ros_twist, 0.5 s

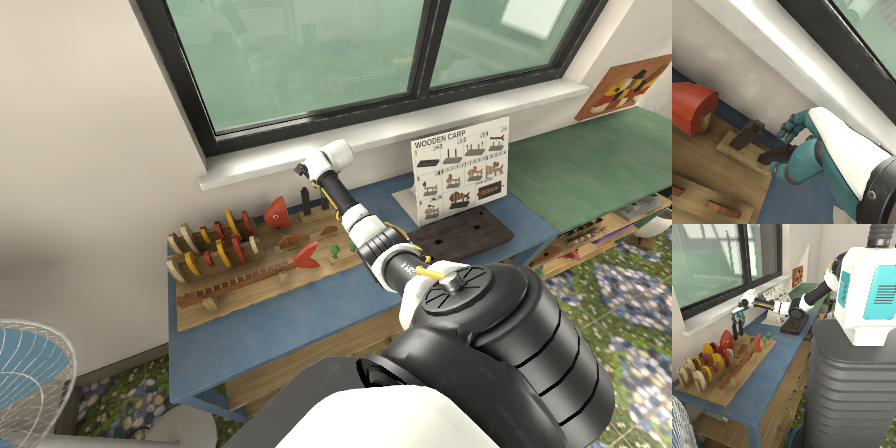R 581 -484 134, 0 0 -100, 94 -34 0, 39, tips 15 20 125, 24 74 125, 6 74 125, -10 40 66, -21 39 59. Base. Head -43 49. Camera 50 -58 740, 48 -44 -76, -68 -73 0

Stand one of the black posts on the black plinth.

twist: {linear: {x: -0.003, y: -0.023, z: -0.012}, angular: {x: 0.00, y: 0.00, z: -0.02}}
gripper: {position: 0.039}
thumb: {thumb_x: 0.000, thumb_y: 0.000, thumb_z: 0.000}
index: {index_x: 0.000, index_y: 0.000, index_z: 0.000}
middle: {middle_x: 0.000, middle_y: 0.000, middle_z: 0.000}
ring: {ring_x: 0.000, ring_y: 0.000, ring_z: 0.000}
little: {little_x: 0.000, little_y: 0.000, little_z: 0.000}
cmd_vel: {linear: {x: 0.000, y: 0.000}, angular: {z: 0.000}}
head: {pan: 0.00, tilt: 0.00}
